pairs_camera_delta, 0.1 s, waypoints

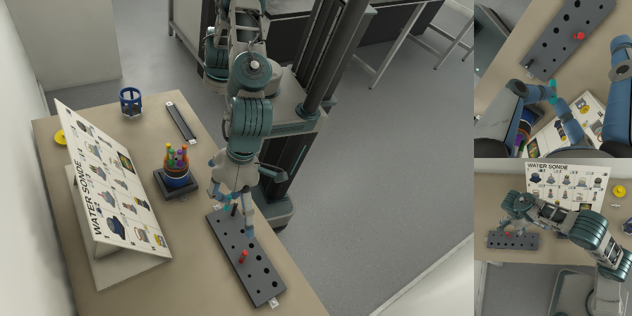R -19 93 731, -16 64 75, -88 25 -40, 8, tips 0 -14 156, 107 0 151, 0 13 157, -107 0 151. Camera 819, 16 -63 -76

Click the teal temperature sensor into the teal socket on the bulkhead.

position x=-88 y=-158 z=+19 rotation rx=+5.0 ry=-17.2 rz=-20.7 grip=-8 thumb thumb_x=+0 thumb_y=+17 thumb_z=-10 index index_x=-10 index_y=+0 index_z=+5 middle middle_x=+0 middle_y=-27 middle_z=-18 ring ring_x=+9 ring_y=+0 ring_z=+5
